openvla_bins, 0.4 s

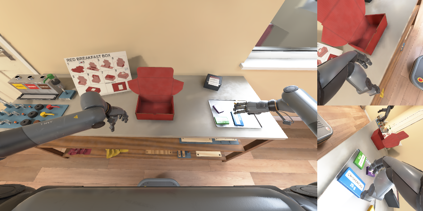R 535 45 709, 1 27 96, -99 -15 5, 69, tips 16 4 123, 27 90 125, 6 90 124, -16 90 121. L -217 103 607, -16 79 59, -47 46 -75, 69, tips 17 -4 124, 27 -90 125, 6 -90 125, -16 -90 121. Base. Head 0 52. Camera 669, 0 -62 -79

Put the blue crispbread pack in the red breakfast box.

131 147 152 128 127 129 184 128 128 128 128 128 128 128 128 128 128 128 128 128 128 128 128 128 128 184 128 128 128 128 128 128 128 128 128 128 128 128 128 128 128 128 128
